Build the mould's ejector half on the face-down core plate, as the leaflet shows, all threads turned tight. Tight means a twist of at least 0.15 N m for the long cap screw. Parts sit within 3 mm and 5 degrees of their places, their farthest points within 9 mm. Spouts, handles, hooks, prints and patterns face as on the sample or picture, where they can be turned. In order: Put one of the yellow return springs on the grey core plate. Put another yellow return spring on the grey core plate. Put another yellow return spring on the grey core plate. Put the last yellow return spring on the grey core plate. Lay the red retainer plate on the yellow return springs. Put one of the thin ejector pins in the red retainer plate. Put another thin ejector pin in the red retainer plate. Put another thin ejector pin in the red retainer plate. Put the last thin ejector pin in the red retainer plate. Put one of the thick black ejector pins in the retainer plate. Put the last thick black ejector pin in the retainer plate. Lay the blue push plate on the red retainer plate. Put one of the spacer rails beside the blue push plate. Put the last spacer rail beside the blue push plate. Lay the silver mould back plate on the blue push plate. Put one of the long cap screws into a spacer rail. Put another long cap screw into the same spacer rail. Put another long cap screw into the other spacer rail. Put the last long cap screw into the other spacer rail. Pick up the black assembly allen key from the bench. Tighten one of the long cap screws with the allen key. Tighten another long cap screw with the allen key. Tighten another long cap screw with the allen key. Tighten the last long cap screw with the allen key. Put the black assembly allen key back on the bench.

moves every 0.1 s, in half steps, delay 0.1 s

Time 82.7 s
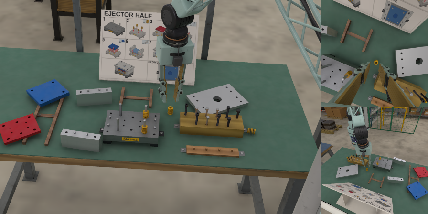C539 R526743572499600499598501522036e575574506

R507516505
R500508500
hold
hold
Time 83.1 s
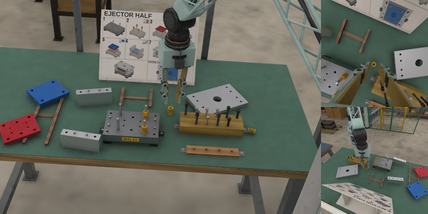C539 R527745572500600500598500522036e574575506

hold
hold
R497512499
R496526498
R496542498
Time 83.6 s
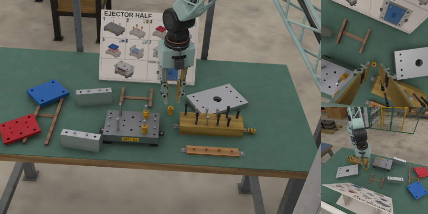C539 R526746572500600500598500522036e573576507

R497548499
R498540501
R498528501
hold
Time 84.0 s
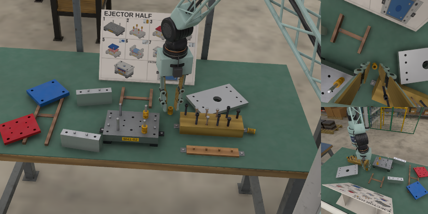C539 R526755572500600500598500522036e571581510

R500502500
hold
hold
R500500500500500500479
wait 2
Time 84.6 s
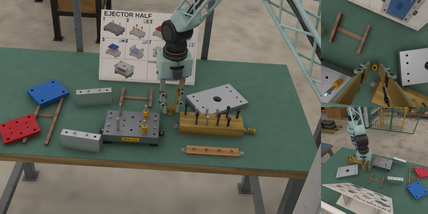C539 R526756572500600500598500522036e571581510

hold
hold
hold
R500496500
R500480500500500500494
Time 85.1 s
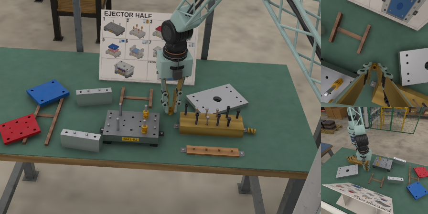C539 R526756572500600500598500522020e571581510

R497460499
R488442495
R473436488
R446444478
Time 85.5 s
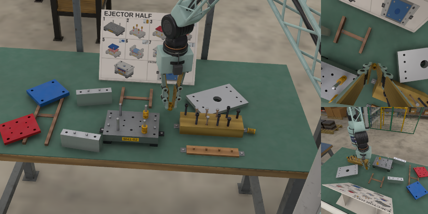C539 R524747571500600500598500522020e572575505

R422454468
R405464462
R401464459
R401462459
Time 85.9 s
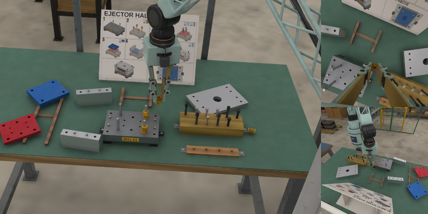C539 R508738565501600500598499522020e564574498

R402464461
R407466461
R413468464
R429474471
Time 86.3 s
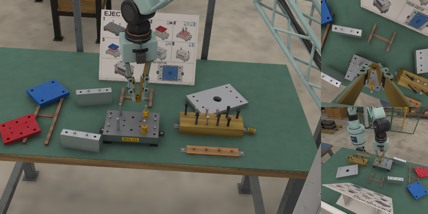C539 R489730557501600500598499522020e555575491

R444478479
R464488486
R479492491
R491496496
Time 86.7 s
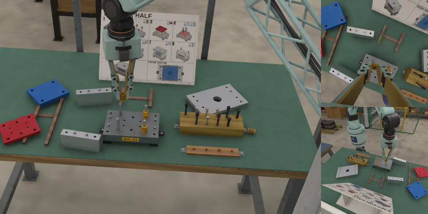C539 R479726553501600500598499522020e552576488

hold
hold
hold
R498500501
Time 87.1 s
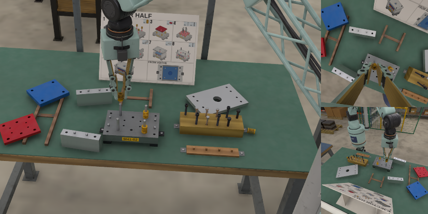C539 R478726552500600500598500522020e552576488

hold
hold
hold
R500514500
R498528501
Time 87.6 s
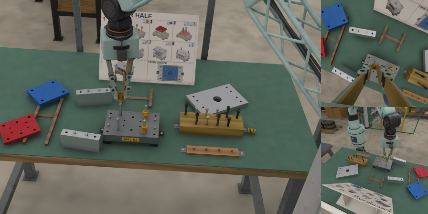C539 R477726553500600500598500522020e552577488

R498532501
R500526500
R502532499
R500546500
